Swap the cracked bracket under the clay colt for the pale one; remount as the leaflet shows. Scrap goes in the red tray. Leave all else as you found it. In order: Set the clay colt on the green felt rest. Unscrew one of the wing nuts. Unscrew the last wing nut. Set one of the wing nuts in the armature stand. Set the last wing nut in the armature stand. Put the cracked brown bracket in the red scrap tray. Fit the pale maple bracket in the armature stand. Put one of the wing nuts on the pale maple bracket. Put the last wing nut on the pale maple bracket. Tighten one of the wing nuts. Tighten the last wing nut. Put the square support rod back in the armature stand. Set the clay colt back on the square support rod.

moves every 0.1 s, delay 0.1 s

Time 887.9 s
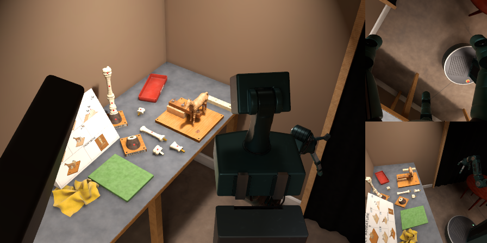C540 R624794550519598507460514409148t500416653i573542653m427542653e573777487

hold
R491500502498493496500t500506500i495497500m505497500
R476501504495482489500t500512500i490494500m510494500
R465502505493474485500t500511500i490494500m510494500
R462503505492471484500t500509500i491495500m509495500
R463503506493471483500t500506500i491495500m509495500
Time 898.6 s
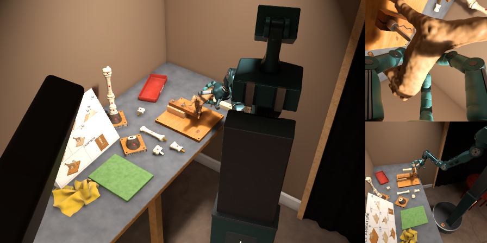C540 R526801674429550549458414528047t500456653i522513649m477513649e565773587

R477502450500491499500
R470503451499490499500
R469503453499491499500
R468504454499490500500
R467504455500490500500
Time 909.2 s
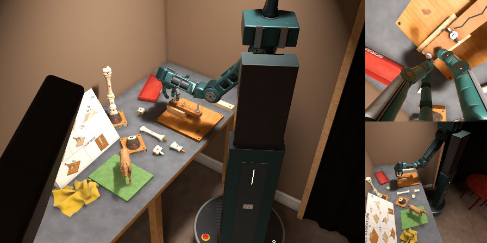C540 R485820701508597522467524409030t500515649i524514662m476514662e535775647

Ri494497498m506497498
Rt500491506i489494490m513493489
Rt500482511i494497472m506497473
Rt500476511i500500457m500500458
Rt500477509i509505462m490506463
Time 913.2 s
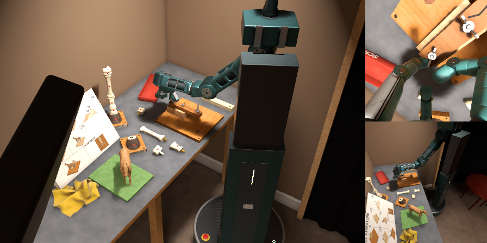C540 R480829703508597523467524409013t500495655i517510613m483510613e531772648

R517500487
R523500496t500506497
R524501505t500505497
R520501513500501499500t500503498
R511501520
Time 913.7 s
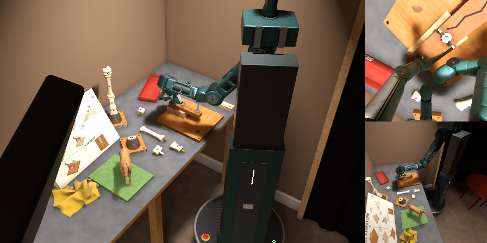C540 R487829698508597523468524408012t500503651i517510613m483510613e539778644

R499501522
R489501519t500496502
R482500511t500496503
R478499502t500496503
R480499492t500496503
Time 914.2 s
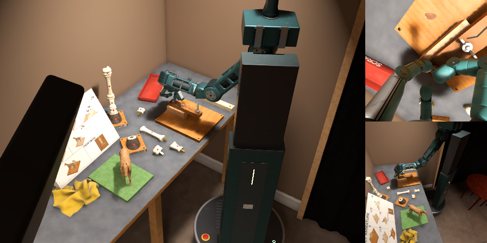C540 R486829706509597523467524409011t500502651i517510613m483510613e535774649

R485499484
R495500479t500501500
R504500479
R514500483t500504498
R520500490t500505497
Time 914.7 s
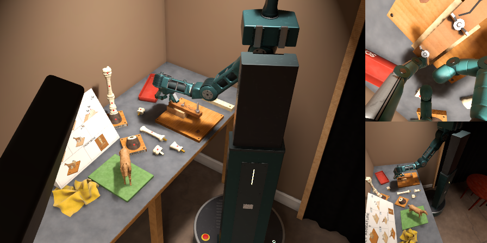C540 R481829700508597523467525409013t500495656i517510613m483510613e532773646

R523501500t500505497
R522501510t500504497
R515501518
R506501522t500498501
R494501521
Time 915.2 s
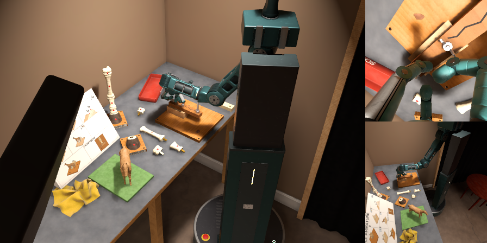C540 R489828700508597523467524409013t500505649i517510613m483510613e540778645

R485501516t500496503
R480499507t500495503
R478499497t500495503
R482499488
R489499481
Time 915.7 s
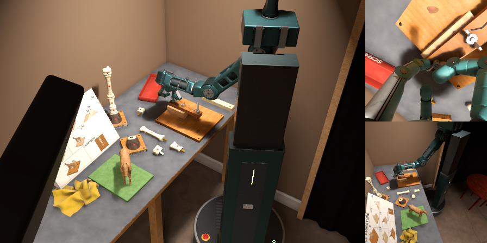C540 R483829706509597523467524409011t500498653i517510613m483510613e532772649

R500500479
R509500480t500504498
R517500487t500506497
R523500495
R523500505t500505497
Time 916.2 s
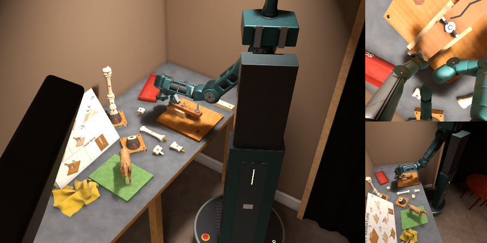C540 R483828698508597523467524409012t500497654i517510613m483510613e535775645

R520501513
R511501520
R500502522t500496502
R490501519
R483500511t500495503
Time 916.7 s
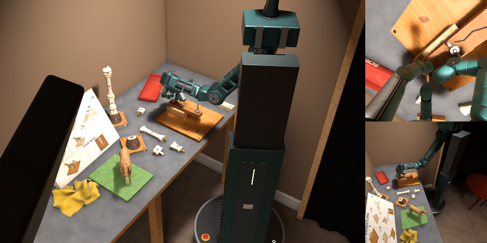C540 R489828703508597523467524409013t500505649i517510613m483510613e539777647

R483500502t500497502
R487499495
R493499494
hold
hold
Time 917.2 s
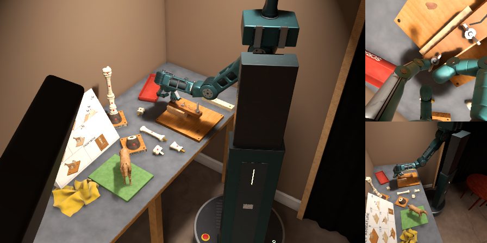C540 R483828705508597523467524409010t500500653i517510613m483510613e532772649

R500499501
R501491501
R503482500
R513476493
R525477485
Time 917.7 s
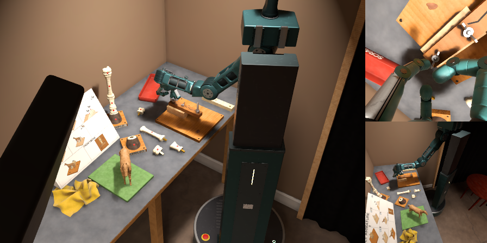C540 R483825705508597523467524409010t500500653i517510613m483510613e533773649

R535487478
R538500475
R535514477
R528523482
R516525489
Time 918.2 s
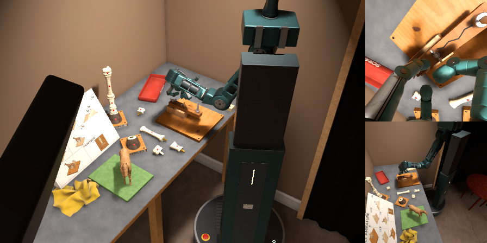C540 R499821695508597523467524409010t500500653i517510613m483510613e548783641

R506522496
R501513499
hold
R500500500
hold
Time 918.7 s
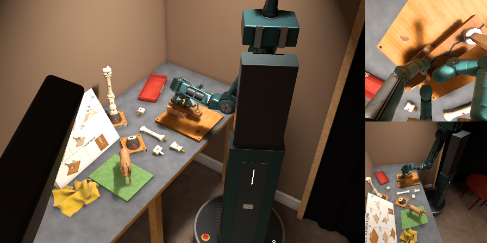C540 R503830692508597523467524409010t500500653i517510613m483510613e553786638

R500500501
R499500504
R498500507
R497499508
R496499507
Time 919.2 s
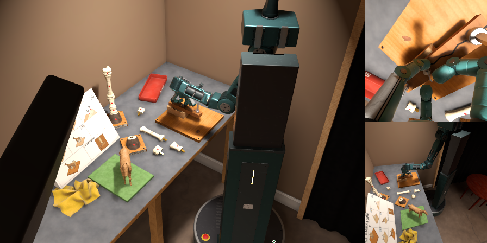C540 R502830694508597523467524409010t500500652i517510613m483510613e552786639

R494499507
R492500506
R488500505
R486500503
R483500497
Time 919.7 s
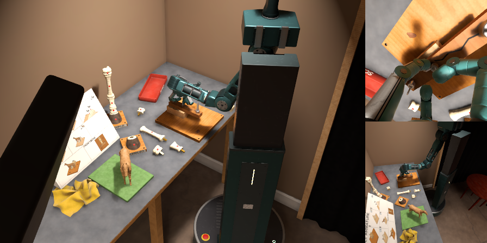C540 R499829697509597523467524409011t500499653i517510613m483510613e549784641

R484500489
R490499482t500502499
R499499479t500504498
R509500481
R517500486t500506497
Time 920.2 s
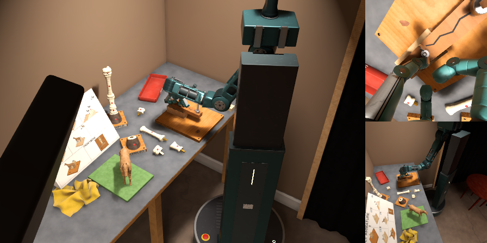C540 R494829690508597523467524409012t500497654i517510613m483510613e546783640

R522500496t500506497
R522500505
R517501514
R510501520t500497502
R500501522
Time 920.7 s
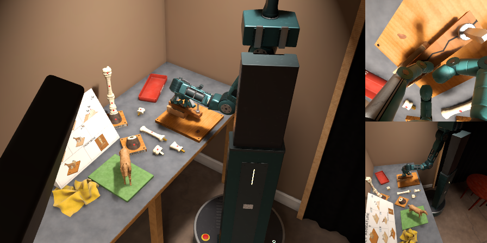C540 R503829691508597523467524409014t500506649i517510613m483510613e553786638

R490501520t500495503
R482500512t500494503
R478499503t500494503
R479499493t500495502
R485500485
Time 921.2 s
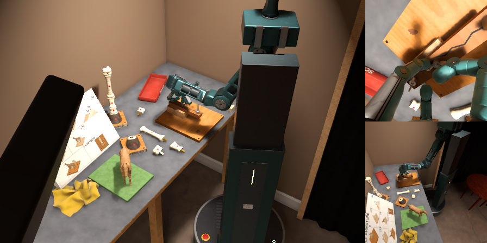C540 R496829697509597523467524409011t500498654i517510613m483510613e547783642

R495500480
R504500479t500503499
R514500483
R520499490t500505498
R523500500t500506497
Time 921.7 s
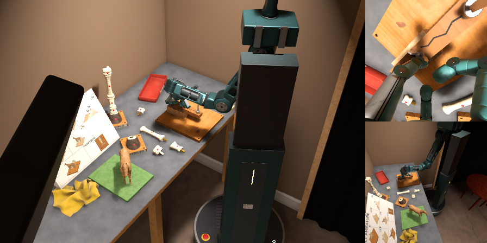C540 R496829688507597523467524409012t500496654i517510613m483510613e548784638

R522501509t500505497
R515501517
R506501522t500498501
R494500522t500496502
R486501517t500495503
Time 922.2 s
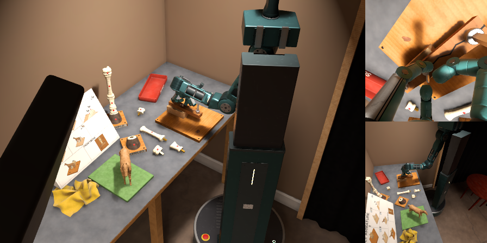C540 R503829694508597523467524409013t500505650i517510613m483510613e553786639

R480500507t500495503
R478499497t500496503
R482499487
R489500482
R500500479
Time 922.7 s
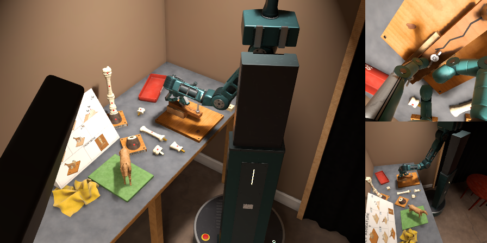C540 R494829694508597523467524409013t500496655i517510613m483510613e545782642

R509500480
R517500487t500504498
R522500494t500505497
R522500504t500505497
R520501512t500503498
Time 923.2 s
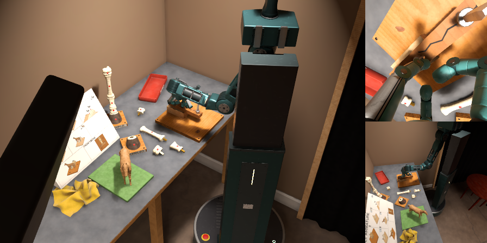C540 R499829688508597523467524409011t500501652i517510613m483510613e550785637

R511501520
R501501523t500497502
R489500520t500495503
R482500513t500494503
R478500503
